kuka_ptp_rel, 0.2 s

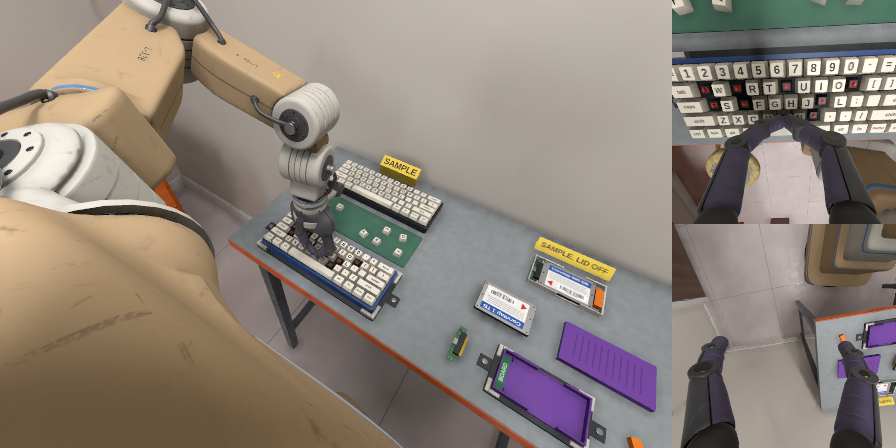R joints -25 132 19 115 -61 28 49, 325 -427 219, 0 0 -100, 0 100 0, 126, tips 0 -74 146, 0 74 147. L joints 101 59 -123 127 -67 -10 -102, 276 353 49, 0 1 -100, 22 -98 0, 0, tips 0 6 145, 0 -5 145. Torso joints 554. Base. Head 48 50. Camera 67 55 569, 43 48 -77, 74 -67 0

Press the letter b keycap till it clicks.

R: PTP_REL {A1 -0.17, A2 0.08, A3 0.05, A4 -0.12, A5 0.07, A6 0.01, A7 0.00}
L: PTP_REL {A1 -0.21, A2 -0.15, A3 0.08, A4 -0.39, A5 0.11, A6 0.05, A7 -0.22}
L: SET_thumb({thumb_x 0.0, thumb_y -3.5, thumb_z -3.1})
L: SET_index({index_x 0.0, index_y 4.9, index_z -3.6})
